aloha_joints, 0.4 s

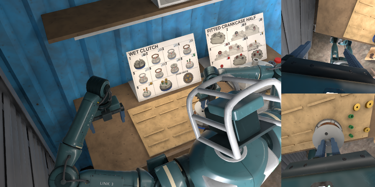R joints 97 50 -92 117 -85 91 -112, 397 -185 133, 0 0 -100, -1 -100 0, 19. L joints 136 68 -98 110 -60 115 -131, 336 319 338, 0 -1 -100, 0 -100 1, 110. Torso joints 386. Base. Camera -271 389 1126, 65 -23 -73, -39 -92 -6
[2.369, 1.183, -1.702, 1.927, -1.043, 2.013, -2.294, 1.00, 1.691, 0.870, -1.610, 2.050, -1.481, 1.586, -1.951, 0.17, 0.386, 0.000, 0.000, 0.000]

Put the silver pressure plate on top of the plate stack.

[2.369, 1.184, -1.703, 1.928, -1.044, 2.013, -2.294, 1.00, 1.685, 0.873, -1.612, 2.053, -1.488, 1.579, -1.949, 0.00, 0.386, 0.000, 0.000, 0.000]
